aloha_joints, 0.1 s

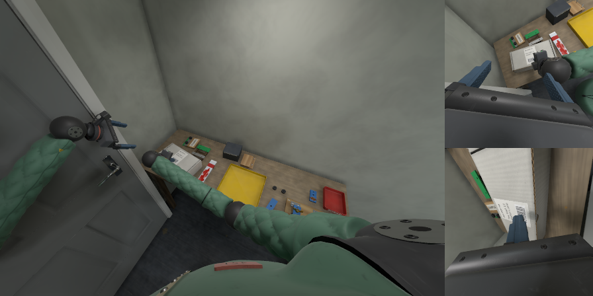R joints 28 -9 -46 79 -24 -94 -4, 799 164 116, 54 -32 -78, -54 58 -61, 0. L joints 25 52 -20 120 -113 68 -40, 746 301 398, 52 -50 -69, -85 -31 -41, 110. Torso joints 905. Base. Head -13 46. Camera 141 -9 865, 67 -16 -72, -22 -97 1
[0.441, 0.912, -0.352, 2.086, -1.969, 1.185, -0.701, 1.00, 0.490, -0.148, -0.796, 1.373, -0.413, -1.634, -0.075, 0.00, 0.905, 0.000, 0.000, 0.000, -0.227, 0.804]

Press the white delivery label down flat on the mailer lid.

[0.442, 0.912, -0.352, 2.084, -1.968, 1.185, -0.702, 1.00, 0.525, -0.097, -0.853, 1.381, -0.366, -1.587, -0.227, 0.00, 0.905, 0.000, 0.000, 0.000, -0.226, 0.804]
